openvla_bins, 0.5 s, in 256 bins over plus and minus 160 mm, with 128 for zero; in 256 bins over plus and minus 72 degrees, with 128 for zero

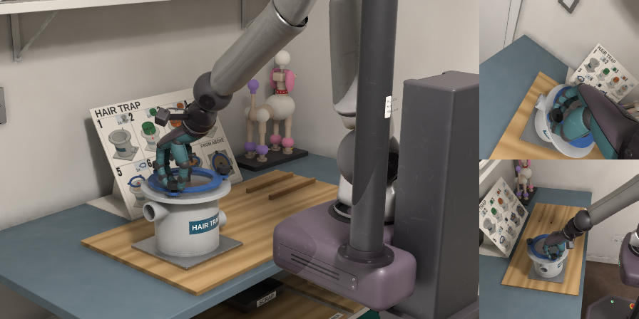R -136 47 1512, 1 96 29, -67 -21 71, 21, tips 14 28 124, 24 64 125, 6 64 124, -10 43 56, -22 42 51. Base. Camera 685, 0 -96 -29

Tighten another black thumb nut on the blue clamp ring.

129 128 129 128 144 134 15 130 139 123 127 122 126 128 123 126 128 128 128 128 128 128 128 128 128
